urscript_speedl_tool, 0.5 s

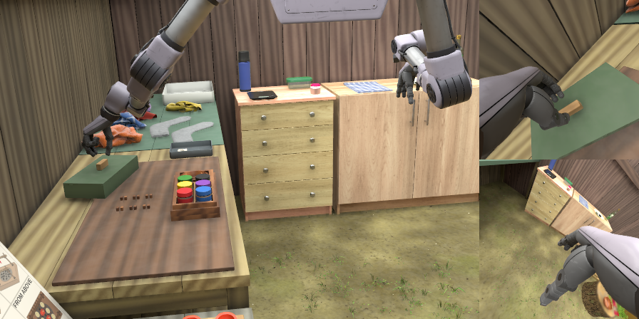R 555 356 1683, 0 100 0, 4 0 100, 96, tips 15 -12 123, 26 105 124, 5 106 125, -16 106 122, -40 102 103. L -499 478 1614, 1 100 0, 98 -1 -17, 33, tips 15 -23 125, 23 -71 125, 5 -71 126, -11 -40 66, -27 -38 59. Base. Camera 600, -2 31 95, 100 5 0

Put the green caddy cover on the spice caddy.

speedl(in_tool([0.000, 0.000, 0.000, 0.00, 0.00, 0.00]), a=5) # right
rq_move(0) # right
set_thumb([0.000, 0.000, 0.000]) # right
set_index([0.000, 0.000, 0.000]) # right
set_middle([0.000, 0.000, 0.000]) # right
set_ring([0.000, 0.000, 0.000]) # right
set_little([0.000, 0.000, 0.000]) # right
speedl(in_tool([0.001, -0.003, 0.002, 0.00, 0.00, 0.00]), a=5) # left
rq_move(168) # left
set_thumb([0.000, 0.000, 0.000]) # left
set_index([0.000, 0.000, 0.000]) # left
set_middle([0.000, 0.000, 0.000]) # left
set_ring([0.000, 0.000, 0.000]) # left
set_little([0.000, 0.000, 0.000]) # left
set_base([0.000, 0.000, 0.000])
